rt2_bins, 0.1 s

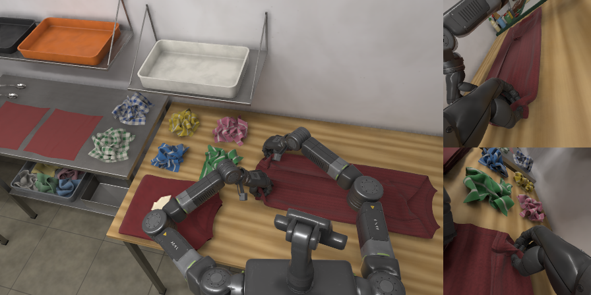R 697 55 16, 2 2 -100, 64 77 2, 11, tips 16 39 120, 21 64 124, 4 67 124, -12 67 122, -28 69 110. L 520 103 16, 1 -4 -100, -34 94 -4, 10, tips 16 -40 120, 21 -63 124, 4 -67 124, -12 -66 122, -27 -69 109. Base. Camera -262 84 1293, 62 11 -78, 6 -99 -10

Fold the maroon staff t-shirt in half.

0 127 127 128 128 128 128 237 128 129 128 128 128 128 128 127 128 128 127 128 128 127 128 128 127 128 128 128 128 229 128 128 128 128 129 128 128 128 128 128 129 128 128 128 128 128 128 128
